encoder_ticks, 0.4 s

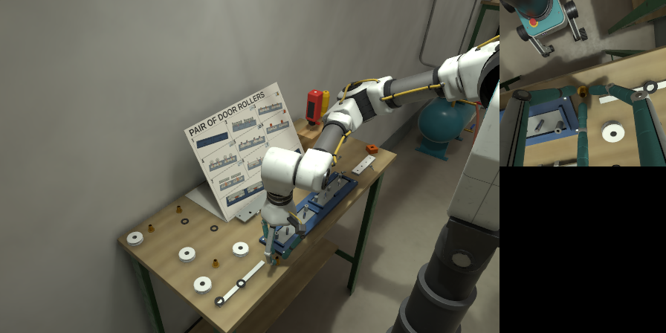R joints 60 12 -95 111 58 -92 63, 382 115 28, 0 -1 -100, 79 61 0, 24, tips 0 -19 200, 16 9 199, -17 10 199. Torso joints 484. Base. Camera 57 681 801, 47 -65 -60, -82 -58 -1
2729,2181,972,3314,2711,1003,2760,24,0,-19,200,16,9,199,-17,10,199,484,0,0,2048

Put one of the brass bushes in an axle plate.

2718,2180,963,3300,2696,1017,2754,24,0,-19,200,16,9,199,-16,9,199,484,0,0,2048
